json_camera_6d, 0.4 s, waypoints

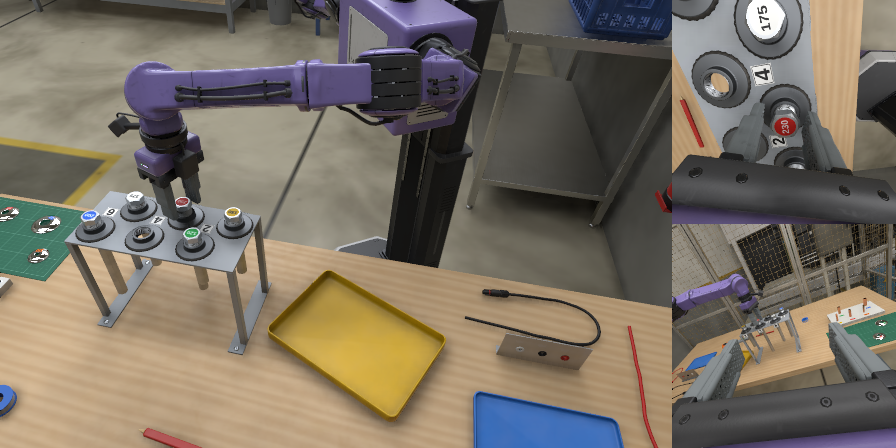R -361 -612 1148, -18 71 -68, -97 -2 24, 94. L -269 -36 811, -4 73 68, 53 -56 63, 43. Camera 780, 3 -73 -68
{"right": {"position": [-0.361, -0.612, 1.148], "rotation": [-0.160, -0.701, -0.695, -0.970, -0.020, 0.243], "gripper": 0.094}, "left": {"position": [-0.269, -0.036, 0.811], "rotation": [-0.844, -0.387, 0.370, 0.534, -0.559, 0.635], "gripper": 0.043}}

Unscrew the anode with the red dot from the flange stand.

{"right": {"position": [-0.361, -0.612, 1.148], "rotation": [-0.160, -0.701, -0.695, -0.970, -0.020, 0.243], "gripper": 0.094}, "left": {"position": [-0.269, -0.036, 0.811], "rotation": [-0.003, -0.679, 0.734, 0.999, 0.023, 0.026], "gripper": 0.043}}
